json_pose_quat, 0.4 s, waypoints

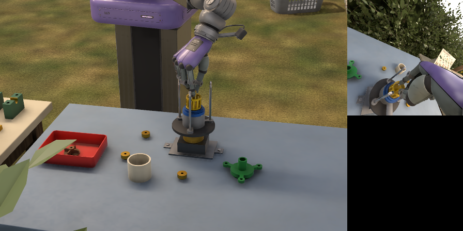R 555 402 977, 1 -2 -100, 90 -43 2, 0, tips 15 38 122, 25 58 122, 5 45 121, -8 28 64, -17 31 56. Base. Camera 1735 777 1561, -83 -30 -47, -33 94 -2
{"arm": {"position": [0.555, 0.402, 0.977], "rotation": [0.011, 0.845, 0.534, -0.003], "gripper": 0.000, "thumb": [0.015, 0.038, 0.122], "index": [0.025, 0.058, 0.122], "middle": [0.005, 0.045, 0.121], "ring": [-0.008, 0.028, 0.064], "little": [-0.017, 0.031, 0.056]}, "base": [0.000, 0.000, 0.000]}

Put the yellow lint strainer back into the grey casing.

{"arm": {"position": [0.556, 0.401, 0.971], "rotation": [0.013, 0.845, 0.534, -0.003], "thumb": [0.019, 0.051, 0.117], "index": [0.022, 0.048, 0.119], "middle": [0.005, 0.042, 0.120], "ring": [-0.008, 0.029, 0.063], "little": [-0.016, 0.031, 0.057]}}
